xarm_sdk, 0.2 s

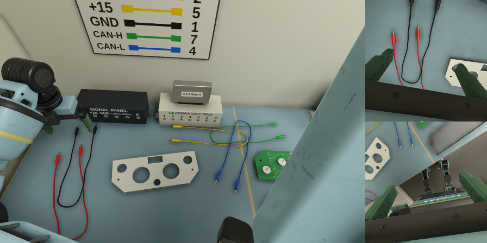R 364 29 438, 0 0 -100, 0 -100 0, 110. L 326 652 158, 2 -1 -100, 45 -89 2, 110. Base. Camera 118 225 662, 58 18 -79, 36 -93 5
right.set_servo_cartesian([364.3, 28.5, 438.3, -180.0, 0.0, 0.0])
right.set_gripper_position(850)
left.set_servo_cartesian([325.9, 651.6, 158.1, 179.0, -0.6, 26.6])
left.set_gripper_position(850)
base.move(0.0, 0.0, 0.0)

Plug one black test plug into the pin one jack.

right.set_servo_cartesian([364.3, 28.5, 438.5, -180.0, 0.0, 0.0])
left.set_servo_cartesian([331.0, 651.1, 155.1, 179.1, -0.6, 26.0])
